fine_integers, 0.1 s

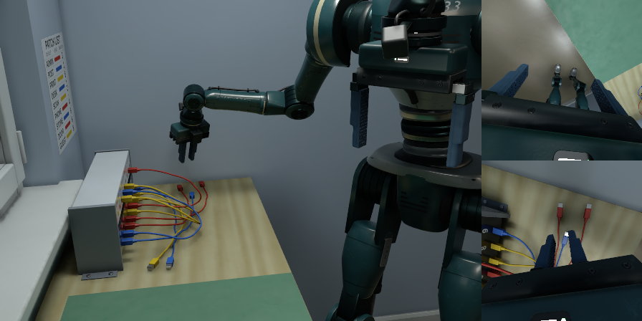R 139 -689 127, -6 -33 -94, -98 18 0, 24. L 524 181 426, 0 0 -100, 0 -100 0, 110. Base. Camera 1074 430 615, -68 -65 -33, -68 73 -4
13925,-68852,12660,18332,-21999,3131,2369,52356,18056,42644,31411,9,-2,11000,0,0,0

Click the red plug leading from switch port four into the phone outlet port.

10719,-69763,9956,16324,-23258,2836,2369,52363,18056,42643,31414,14,-5,11000,3,7,3
